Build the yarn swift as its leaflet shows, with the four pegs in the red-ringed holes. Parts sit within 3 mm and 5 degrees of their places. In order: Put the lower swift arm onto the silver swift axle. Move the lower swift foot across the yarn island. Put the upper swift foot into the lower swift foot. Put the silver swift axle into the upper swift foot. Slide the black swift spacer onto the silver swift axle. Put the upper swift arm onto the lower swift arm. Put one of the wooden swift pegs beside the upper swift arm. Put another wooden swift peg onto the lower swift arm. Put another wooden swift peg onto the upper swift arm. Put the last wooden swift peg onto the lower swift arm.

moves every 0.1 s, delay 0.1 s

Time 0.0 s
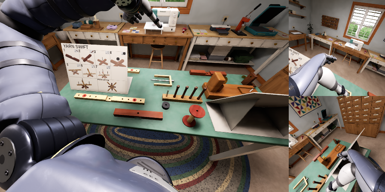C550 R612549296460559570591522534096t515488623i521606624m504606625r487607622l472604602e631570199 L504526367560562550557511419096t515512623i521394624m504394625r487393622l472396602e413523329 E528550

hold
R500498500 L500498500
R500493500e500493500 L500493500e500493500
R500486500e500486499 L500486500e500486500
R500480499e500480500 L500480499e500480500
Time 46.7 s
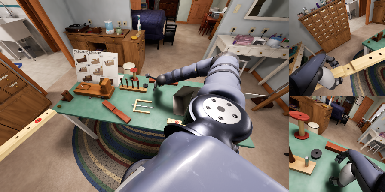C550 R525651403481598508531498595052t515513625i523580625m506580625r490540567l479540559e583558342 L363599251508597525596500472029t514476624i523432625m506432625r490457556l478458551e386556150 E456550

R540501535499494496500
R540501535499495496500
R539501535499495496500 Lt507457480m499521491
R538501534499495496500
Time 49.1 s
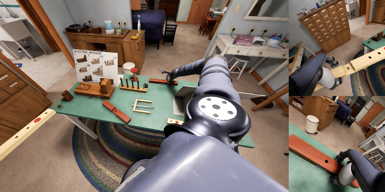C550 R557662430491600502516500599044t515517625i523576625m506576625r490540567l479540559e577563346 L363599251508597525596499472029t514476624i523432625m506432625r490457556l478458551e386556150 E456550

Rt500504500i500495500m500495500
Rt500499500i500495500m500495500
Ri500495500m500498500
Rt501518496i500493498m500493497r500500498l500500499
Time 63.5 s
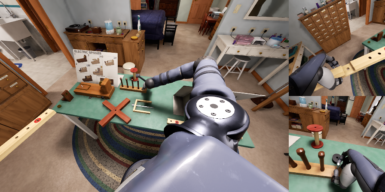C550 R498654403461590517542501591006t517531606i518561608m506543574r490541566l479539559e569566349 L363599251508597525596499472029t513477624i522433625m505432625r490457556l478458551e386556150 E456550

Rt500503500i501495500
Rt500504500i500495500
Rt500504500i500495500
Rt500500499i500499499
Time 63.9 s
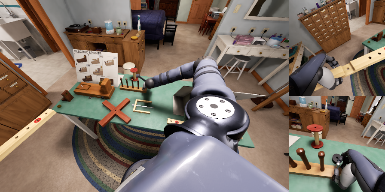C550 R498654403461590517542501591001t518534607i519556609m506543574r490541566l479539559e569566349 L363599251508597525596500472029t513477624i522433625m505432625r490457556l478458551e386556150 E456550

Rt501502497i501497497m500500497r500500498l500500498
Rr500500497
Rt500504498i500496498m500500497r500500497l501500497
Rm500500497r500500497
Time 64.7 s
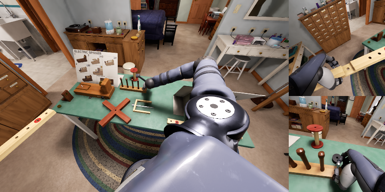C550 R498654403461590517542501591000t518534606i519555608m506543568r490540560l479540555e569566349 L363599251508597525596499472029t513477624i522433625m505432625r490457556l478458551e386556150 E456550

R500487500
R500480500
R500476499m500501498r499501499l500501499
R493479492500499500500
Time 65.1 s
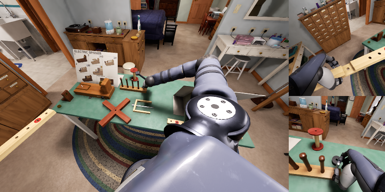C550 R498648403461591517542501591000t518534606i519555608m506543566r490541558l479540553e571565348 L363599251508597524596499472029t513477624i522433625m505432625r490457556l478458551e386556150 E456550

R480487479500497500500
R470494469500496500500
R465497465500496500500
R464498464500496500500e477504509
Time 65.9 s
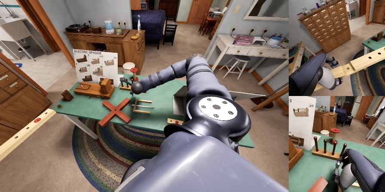C550 R473642378460591514532500595000t518534606i519555608m506544564r490542558l478541552e559566353 L363599251508597524596500472029t513477624i522433625m505432625r490457556l478458551e386556150 E456550

R465498464500496500500
R465498464499496500500
R465498464499496500500
R466499464500496500500
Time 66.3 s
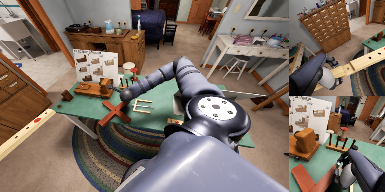C550 R458641362459591511527501596000t518534606i519555608m506544564r490542558l478541552e544570355 L363599251508597524596500472029t513477624i522433625m505432625r490457556l478458551e386556150 E456550

R467500465500496500500
R474505472500496500500
R485512484
R494514494
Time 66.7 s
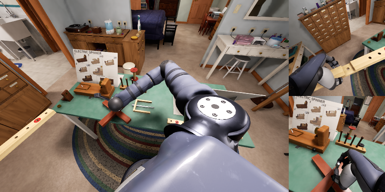C550 R446643349459591509521500598000t518534606i519555608m506544564r490542558l478541552e529574354 L363599251508597525596499472029t513477624i522433625m505432625r490457556l478458551e387556150 E456550

R499509499
hold
R500500499
hold
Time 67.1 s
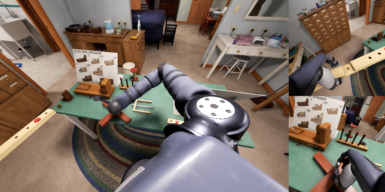C550 R445646348459591509521501598000t518534606i519555608m506544564r490542558l478541552e526577353 L363599251508597524596500472029t513477624i522433625m505432625r490457556l478458551e386556150 E456550

hold
hold
R501499501500496499500
R500499501500492498500
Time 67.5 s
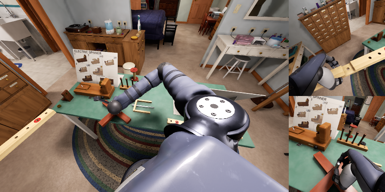C550 R445646348459591508521501598000t518534606i519555608m506544564r490542558l478541552e526577353 L363599251508597525596499472029t513477624i522433625m505432625r490457556l478458551e386556150 E456550

R500498501501488498500
R500498500501485497500
R500497501501484497500e510486504
R499497501500483497500
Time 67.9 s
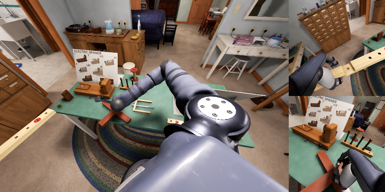C550 R444646348462592502502499600000t518534606i519555608m506544564r490542558l478541552e530574354 L363599251508597525596499472029t513477624i522433625m505432625r490457556l478458551e386556150 E456550

R499498501499483498500
R500499501498483499500
R500498501498483499500
R500499501498483499500
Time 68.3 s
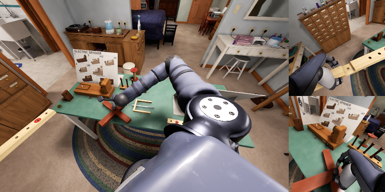C550 R444645348465593491476501597000t518534606i519555608m506544564r490542558l478541552e535569356 L363599251508597525596499472029t513477624i522433625m505432625r490457556l478458551e386556150 E456550

R500499501499483501500
R501500500499483502500
R501500500499482502500
R500500501500483502500
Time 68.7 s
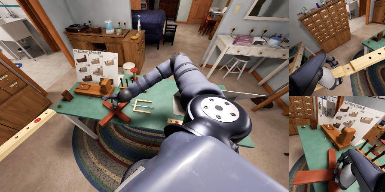C550 R444645348468593480452502588000t518534606i519555608m506544564r490542558l478541552e541566356 L363599251508597525596499472029t513477624i522433625m505432625r490457556l478458551e386556150 E456550

R500501501500485502500
R500501500500486503500
R500501500500488503500e506501499
R500500500501491502500
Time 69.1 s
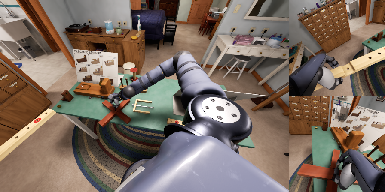C550 R444646348470592474434500575000t518534606i519555608m506544564r490542558l478541552e544564356 L363599251508597525596499472029t513477624i522433625m505432625r490457556l478458551e386556150 E456550

R501501500501492502500e505503499
R501501500501492502500
R501501500500492502500e503500500
R500500500500492502500
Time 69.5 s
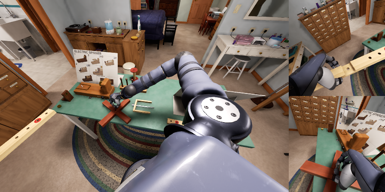C550 R444646348471591471425497566000t518534606i519555608m506544564r490542558l478541552e546564356 L363599251508597525596499472029t513477624i522433625m505432625r490457556l478458551e386556150 E456550

R500501500501492502500e500499500
R500500500501494502500e502502499
R500500499500496501500
R500500500
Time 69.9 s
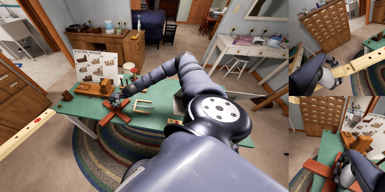C550 R444647348471591469419494558000t518534606i519555608m506544564r490542558l478541552e547564356 L363600251508597525596499472029t513477624i522433625m505432625r490457556l478458551e386556150 E456550

R500500500e500502500
Re503505499
hold
hold
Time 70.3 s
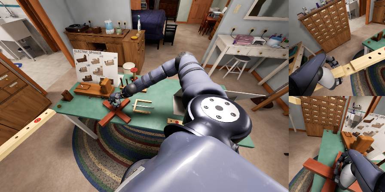C550 R444647348472591468418494557000t518534606i519555608m506544564r490542558l478541552e547565356 L363599251508597525596500472029t513477624i522433625m505432625r490457556l478458551e386556150 E456550

hold
hold
R500501500501499500500
R499504500
R499506500501500500500
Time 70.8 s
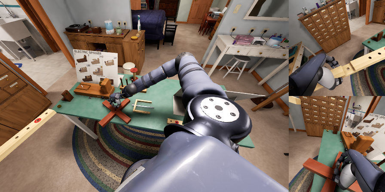C550 R444647348472591469418494557000t518534606i519555608m506544564r490542558l478541552e547565356 L363600251508597525596499472029t513477624i522433625m505432625r490457556l478458551e386556150 E456550

R500508500
R501509500
R501512500
R500514500
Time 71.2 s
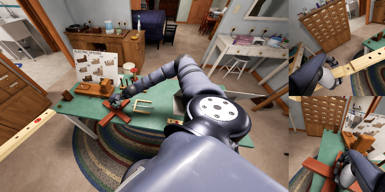C550 R444650348472591470418493556000t518534606i519555608m506544564r490542558l478541552e547568355 L363599251508597525596500472029t513477624i522433625m505432625r490457556l478458551e386556151 E456550

R500513501e499512498
R501509501e501509498
Re501505499
hold
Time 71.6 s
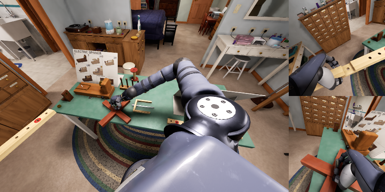C550 R444654348472591469418494557000t518534606i519554607m506544564r490542558l478541552e547572354 L363599251508597524596499472029t513477624i522433625m505432625r490457556l478458551e386556150 E456550

R500501499
hold
hold
hold
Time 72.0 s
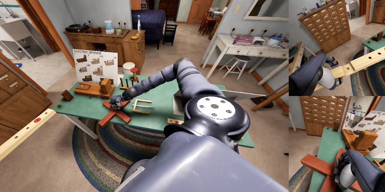C550 R444654348472591470418494557000t518534606i519554607m506544564r490542558l478541552e547572354 L363599251508597525596500472029t513477624i522433625m505432625r490457556l478458551e386556150 E456550

R501500501
R502499502
hold
hold
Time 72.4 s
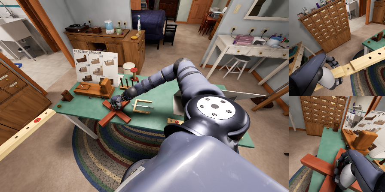C550 R444654348472591469418494557000t518534606i519554607m506544564r490542558l478541552e547571355 L363599251508597525596499472029t513477624i522433625m505432625r490457556l478458551e386556150 E456550

R500502500
R500506500
R500509500
R500508500 Lt505457481m500521490
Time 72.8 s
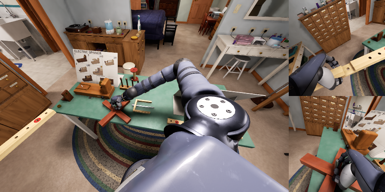C550 R444655349472591470418494556000t518534606i519554607m506544564r490542558l478541552e547572354 L363599251508597525596500472029t513477624i522433625m505432625r490457556l478458551e386556150 E456550

R500506500e501507498
Re502506498
hold
R500500500
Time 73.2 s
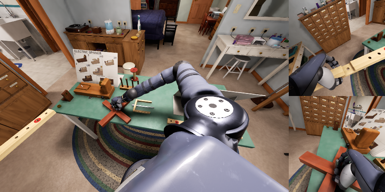C550 R444658348472591469418494556000t517534606i519554607m506544564r490542558l478541552e547575354 L363599251508597525596500472029t513477624i522433625m505433625r490457556l478458551e386556150 E456550

hold
hold
Rt500503499
Rt500501500i500499500
Rt500499500i500501500
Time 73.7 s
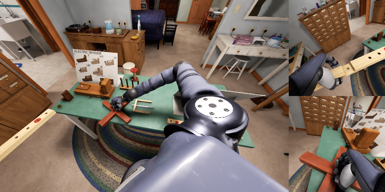C550 R444658349472591469418494557000t517534606i519554607m506544564r490542558l478541552e547575354 L363599251508597525596499472029t513477624i522433625m504433625r490457556l478458551e386556150 E456550

Rt500498500i500502500
Rt500496500i500504500
Rt500495500i499505500
Rt500492501i499511500m500499504r500498503l500498502
Rt500496500i499509500m500499507r501497504l501498503
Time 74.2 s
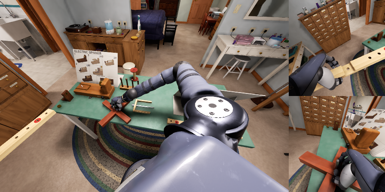C550 R444658349472591469418494557006t517530606i519558608m506544564r490542558l478541552e547575354 L363599251508597525596499472029t513477624i522433625m504433625r490457556l478458551e386556150 E456550

Rm500499507r500499506l501499505
Ri499502500m500500505r500500504
R501499500m500501503r500501503l500500503
R503491502r500500502
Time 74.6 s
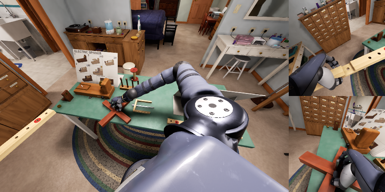C550 R444658349472591469418494557014t517526606i518567608m506543572r490540563l479539557e547575354 L363599251508597525596499472029t513477624i522433625m504433625r490457556l478458551e386556150 E456550

R505480505m500500501r500500502l500500502
R507471508m500500501
R508467508
R507470508
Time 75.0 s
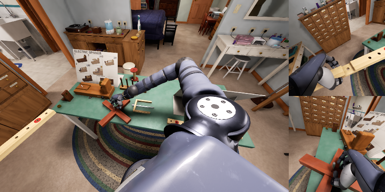C550 R446651350472591470418493557014t517526606i517567608m506544574r490540566l479539560e550569355 L363599251508597525596499472029t513477624i522433625m504433625r490457556l478458551e386556150 E456550

R506477506
R503487503
hold
hold
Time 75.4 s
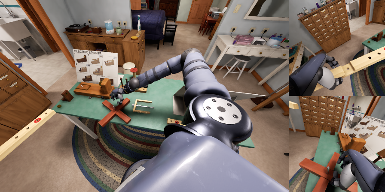C550 R449640353472591470418493557014t517526606i517567608m506544574r490540566l479539560e553560355 L363599251508597525596500472029t513477624i522433625m504433625r490457556l478458551e386556150 E456550

hold
hold
Rt500498504i499504506
Rt500488514i497516515
Rt500474517i498529516
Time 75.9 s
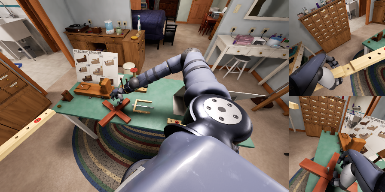C550 R449641353472591469418494557017t517525609i516570612m506544574r490540566l479539560e553560355 L363599251508597525596499472029t513477624i522433625m504433625r490457556l478458551e386556150 E456550

Rt500468512i499531508
Rt500476503i501519501
Rt498488499i501508499
Rt498495498
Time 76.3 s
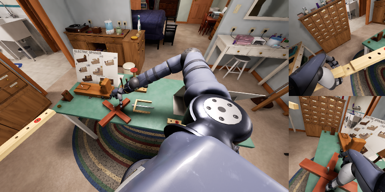C550 R449641353472591469418494557068t517491624i515604624m506544574r490540566l479539560e553560355 L363599251508597525596499472029t513477624i522433625m504433625r490457556l478458551e386556150 E456550

hold
R502500499t499506501i500496501
R512501496500502499500t500515502i500488501
R524503492501504498500i500488500
